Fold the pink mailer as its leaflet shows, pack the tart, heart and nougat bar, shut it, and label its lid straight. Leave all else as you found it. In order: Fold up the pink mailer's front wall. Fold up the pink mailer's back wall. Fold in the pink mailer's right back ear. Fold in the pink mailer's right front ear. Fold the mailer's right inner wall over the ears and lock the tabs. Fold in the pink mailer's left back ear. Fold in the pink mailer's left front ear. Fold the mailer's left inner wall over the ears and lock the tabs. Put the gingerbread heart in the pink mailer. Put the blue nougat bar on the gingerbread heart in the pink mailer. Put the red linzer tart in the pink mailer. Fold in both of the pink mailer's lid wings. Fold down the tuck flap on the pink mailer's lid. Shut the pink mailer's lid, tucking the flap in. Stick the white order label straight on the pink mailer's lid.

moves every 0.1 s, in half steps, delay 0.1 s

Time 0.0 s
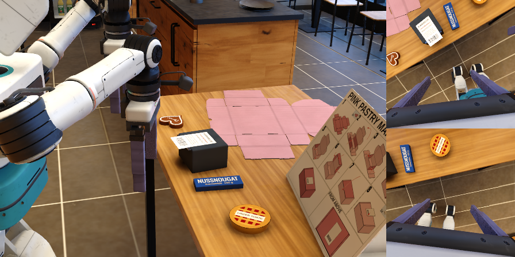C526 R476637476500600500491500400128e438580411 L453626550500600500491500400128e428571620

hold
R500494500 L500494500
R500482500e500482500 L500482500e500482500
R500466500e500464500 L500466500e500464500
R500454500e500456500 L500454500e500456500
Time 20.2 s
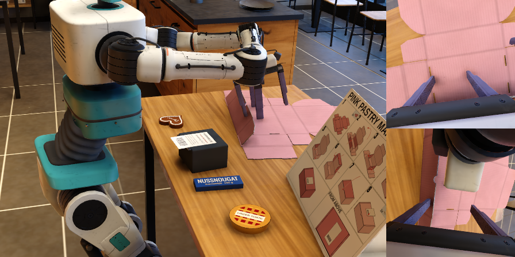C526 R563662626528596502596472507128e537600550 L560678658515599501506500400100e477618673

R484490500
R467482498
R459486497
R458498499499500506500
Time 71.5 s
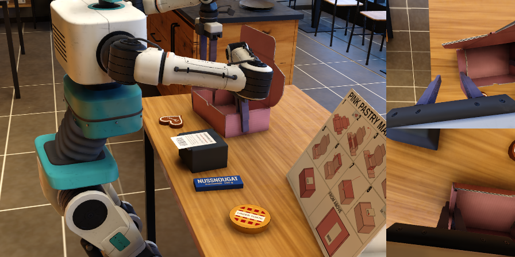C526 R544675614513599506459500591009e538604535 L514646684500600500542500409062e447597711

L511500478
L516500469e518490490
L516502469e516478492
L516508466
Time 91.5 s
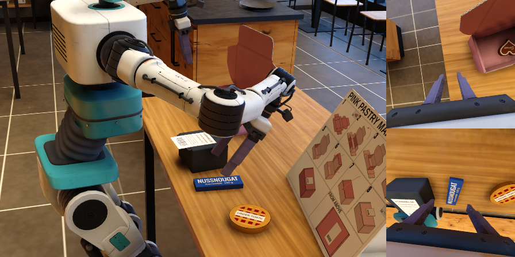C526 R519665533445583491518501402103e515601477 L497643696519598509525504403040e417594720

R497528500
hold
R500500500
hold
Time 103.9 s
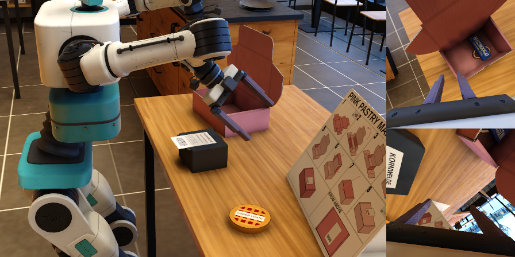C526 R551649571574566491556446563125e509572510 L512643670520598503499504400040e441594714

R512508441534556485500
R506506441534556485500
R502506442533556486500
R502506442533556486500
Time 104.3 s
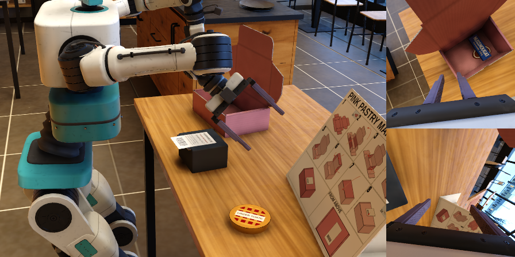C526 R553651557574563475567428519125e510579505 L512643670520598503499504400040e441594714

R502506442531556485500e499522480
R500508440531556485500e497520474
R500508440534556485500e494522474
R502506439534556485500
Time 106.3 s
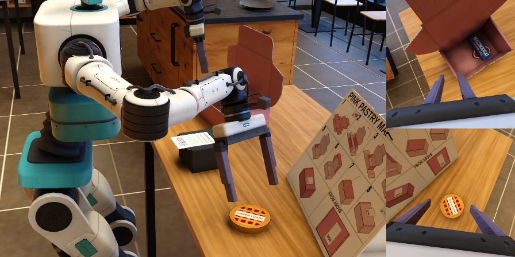C526 R537661493523591465419498441125e478594457 L512643670521598503499504400040e441594714

R499544493502504499500
R500528497
R500508500500500500500
hold
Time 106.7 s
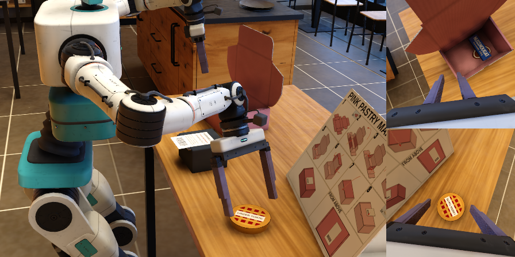C526 R536668491523591466417500444125e476596455 L512643670520598504499504400040e441594714

hold
hold
R502514496500500500490
R501526492
R499530493
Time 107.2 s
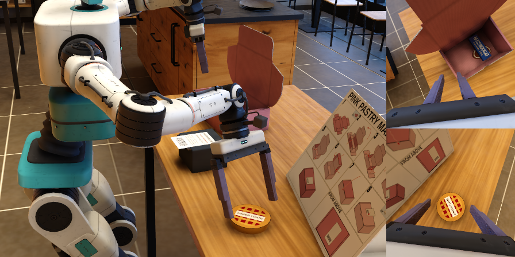C526 R536670491523591466417500444125e476597455 L512643671521598503499504400040e441594714

R499528498
R498526501
R500524500
R500514500
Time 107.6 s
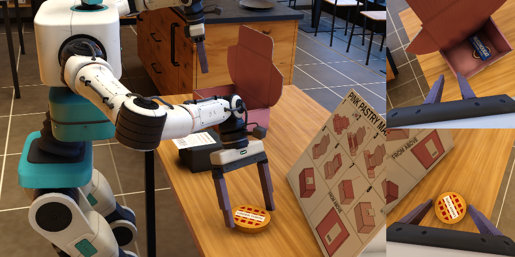C526 R536676490523591466417500444115e476598455 L512643670520598503499504400040e441594714

R500504500
hold
hold
hold
R500500500500500500497
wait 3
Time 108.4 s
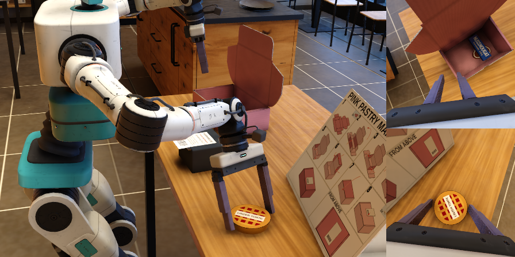C526 R536677490523591466417500444115e476599456 L512643670520598504499504400040e441594714

R500500500500500500497
hold
R500500500500500500497
hold
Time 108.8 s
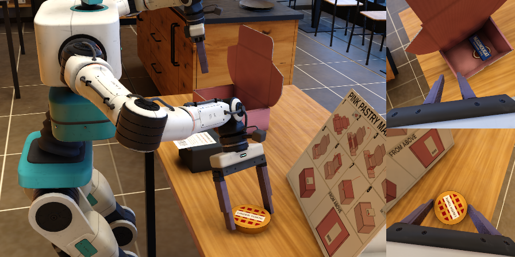C526 R536677490523591466417500444109e476599456 L512643670520598504499504400040e441594714

R500498500500500500497
hold
R500500500500500500497
hold
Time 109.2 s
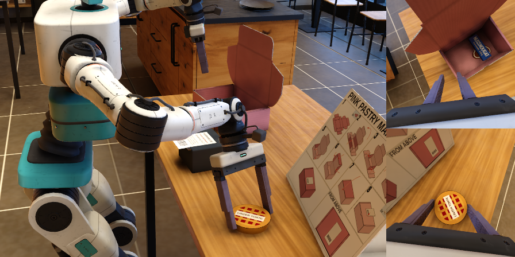C526 R536677490523591466417500444103e476599456 L512643670520598504499504400040e441594714

R500500500500500500497
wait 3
R500488500
R500474500
R501456502
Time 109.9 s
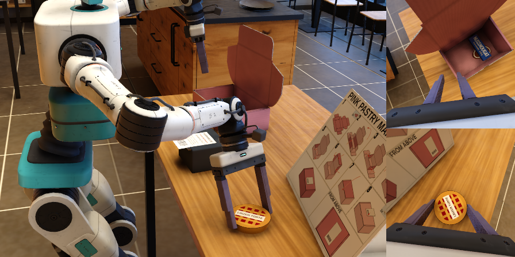C526 R536676490523591466417500444100e476599456 L512643670520598504499504400040e441594714

R498446504
R493450514
R485462525
R473480546e522490511
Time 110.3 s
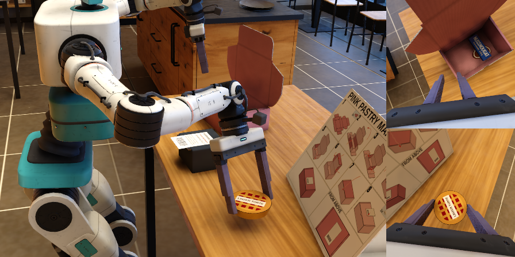C526 R536666492523591466417500444100e475596455 L512643670520598504500504400040e441594714

R464494560
R468498552
R476500537
R488500520
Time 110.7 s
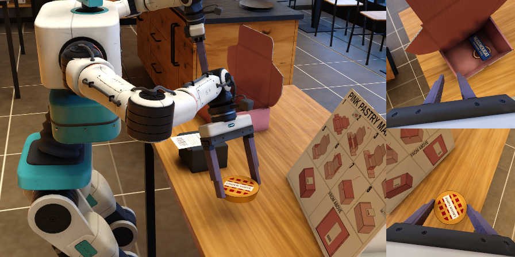C526 R529663503523591466417500444100e481595458 L512643671520598503500504400040e441595714

hold
hold
R500500500
B501500501
B504500510
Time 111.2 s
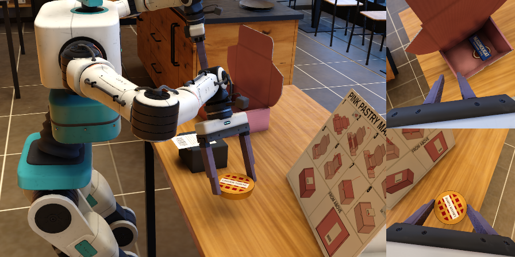C526 R527664505523591466417500444100e482596460 L512643670520598504499504400040e441595714

B509500527
L500502503 B515501544
R503498503 B519501555
B520501558
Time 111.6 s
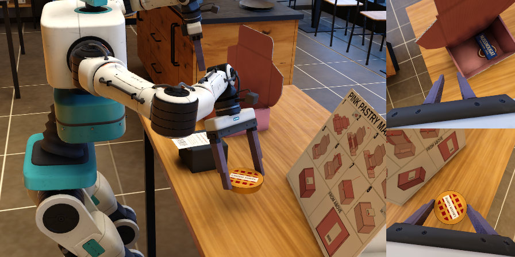C526 R539664518526591469423500436100e502596470 L507643681520598506509504401040e430595717

B519501555
B515501545
B509500529
L499498498
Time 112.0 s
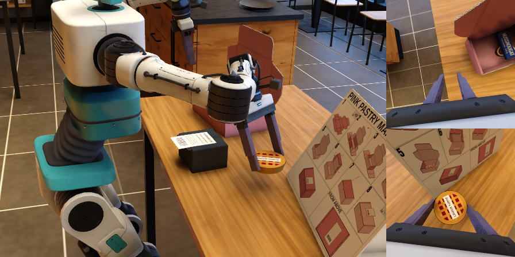C526 R554664541530591473434500425100e523596486 L498643697519598508525503403040e417595720

R496500495 L500496497
R497500497
hold
hold
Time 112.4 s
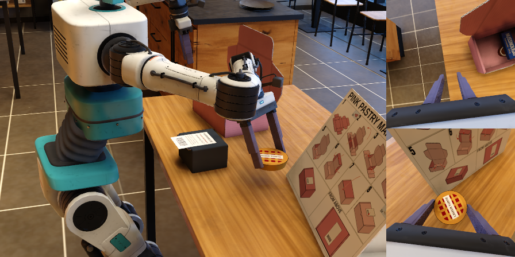C526 R554664541531591473434500425100e523596485 L497643697519598509525504403040e417595720

hold
R500498503500498500500
R495494519500488500500
R490486542500476500500
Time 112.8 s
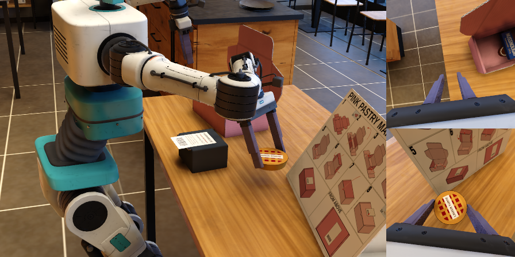C526 R554663542531591473435500424100e523596485 L497643697519598509525504403040e417595720

R486478568500460500500
R481474590500448500500
R477472601500440500500
R475470606500434500500e528482550 Le500502500
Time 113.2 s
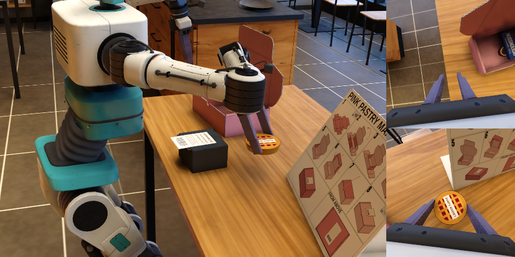C526 R551659558538591485464500407100e528595492 L497643697519598509525504403040e418595720

R476468607500434500500e526476551
R476468607500434500500
R476472607501434502500
R476476610501434502500
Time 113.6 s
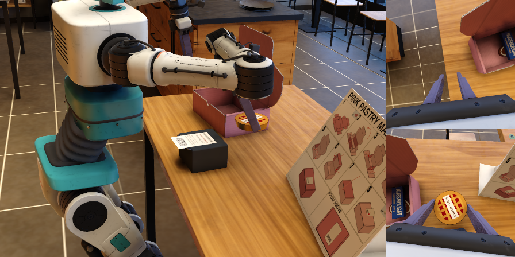C526 R545652582540591505515499401100e534591504 L497643697519598509525504403040e418595720

R476482610500434500500
R476486610502434499500e514494555
R476492610503434500500e510492556
R476496610501434502500 Le500500500
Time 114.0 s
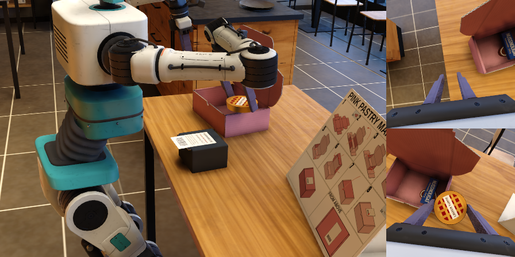C526 R540648607532591525562499422100e537590516 L497643697519598509525504403040e418594720

R478500609500434500500
R478502609502432499500
R475508606503432500500
R478506606503434500500
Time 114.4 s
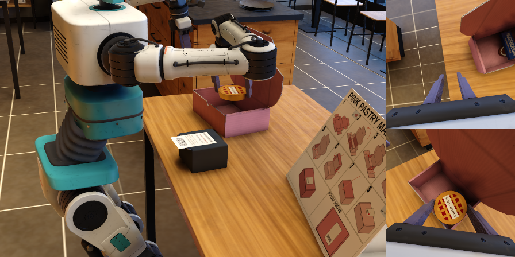C526 R534649631515592537593500463100e539590531 L497643697519598509525504403040e417594720

R480506602502438499500
R481506593502444499500
R484504572500458500500
R490502547500472500500
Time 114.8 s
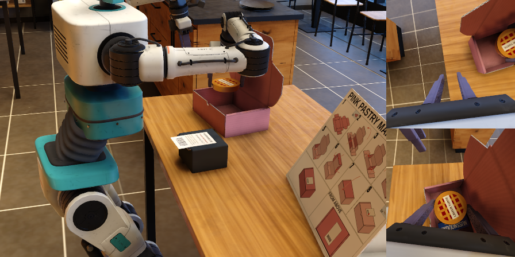C526 R529650653496592540600500508100e538594549 L497643697519598509525504403040e418594720

R496502521502486499500
hold
R502500499
hold
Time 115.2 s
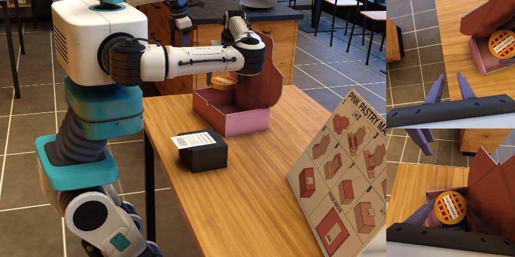C526 R528650657493591540599500517100e536595556 L497643697519598509525504403040e418594720

hold
R500518500
R500538503500502500500
R500554503
R498560501e499524498
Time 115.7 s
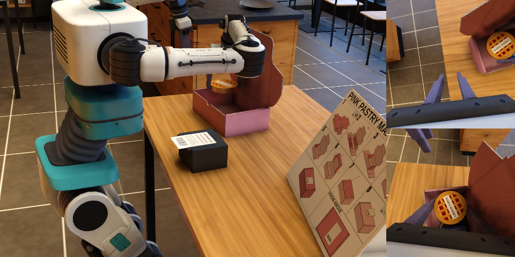C526 R528656658493591540599500516100e536599556 L497643697519598509525504403040e417594720

R498566501
R500566500
R500554500
R500538500
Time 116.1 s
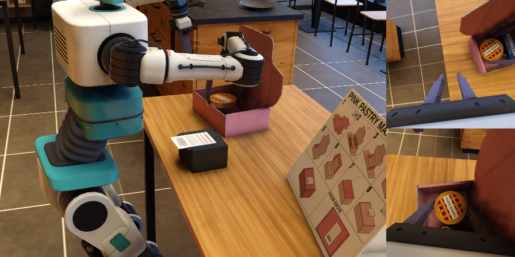C526 R528669658493591540599500516100e535604556 L497643697519598509525504403040e417595720

R500526500
R499520498
R499510498
R500502500
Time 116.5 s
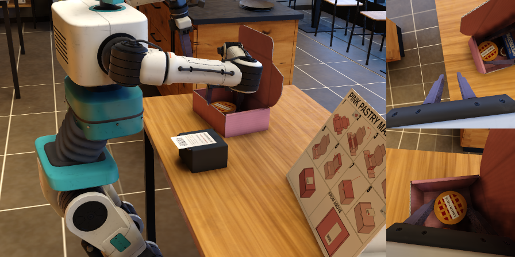C526 R528676658493591540599500516100e534608556 L497643697519598509525504403040e418595720

hold
hold
R500500500500500500506
hold
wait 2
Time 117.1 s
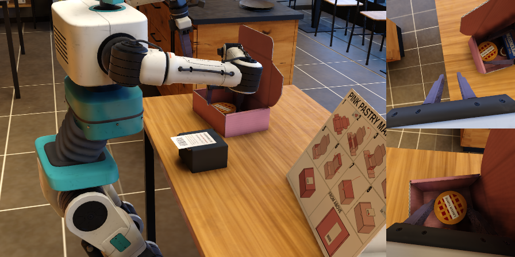C526 R528677658494591540599500516101e534608556 L497643697519598509525504403040e418595720

hold
hold
R500482500 L513496503501514502520
R500460500 L527490504501530504500
R502436499e506464498 L539486504501546507500
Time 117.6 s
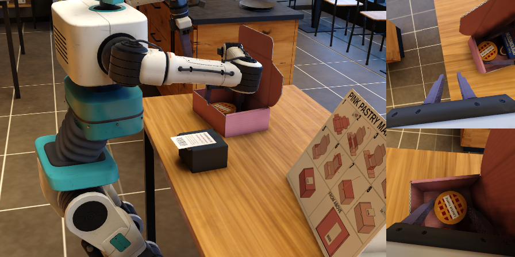C526 R528675658494591540599500516106e535608556 L498643697519598508521504402040e418595720

R502418499e507450496 L545484505503556510500
R501404494 L548484505505560509500
R503398485 L549482506504562507500
R511396463497498500500e505474493 L549482506502562509500e556482483
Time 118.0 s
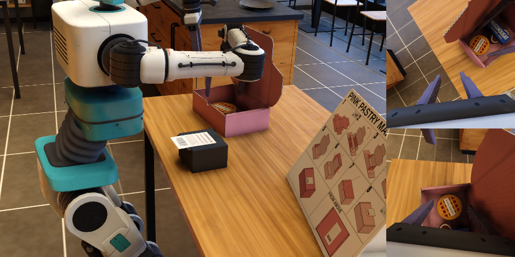C526 R528658657494591540599500516106e536598555 L508639698514599503481506402060e430594718

R517400439494496499500e508446460 L546482506505562509500e530486489
R523402424493496498500 L548484505505562509500
R525400417493496498500 L548484505503560510500
R530408411489494499500 L551482505505558509500
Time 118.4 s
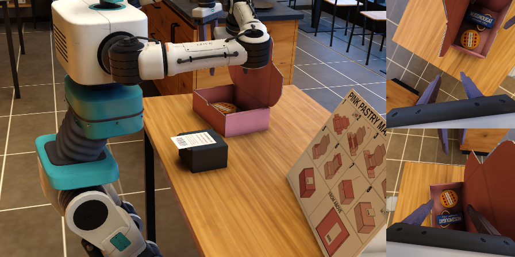C526 R532634645494593537598499518106e538586547 L518635700507600499437504422060e443590713

R537420403486492499500 L548484502505556506500
R549442395483490495500e495464450 L543488486504544505500
R561462391479486494500e493470454 L538492471503528503500
R568482390477486493500e495482463 L531496462501514502500
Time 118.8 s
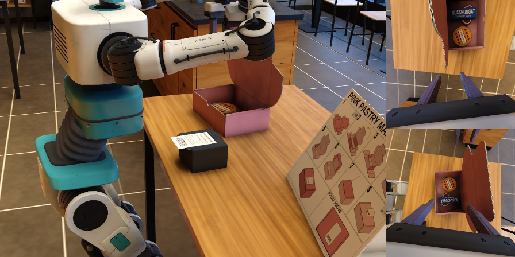C526 R540617624495596528597498524106e538578535 L529632699501600499412500453060e457587705

R571500398475486495500e497492471 L524498457
R573520422478486495500e499498486 L519500456
R573538450481488495500e502508506 L516500463
R576556479482492494500e504516527 L511502478
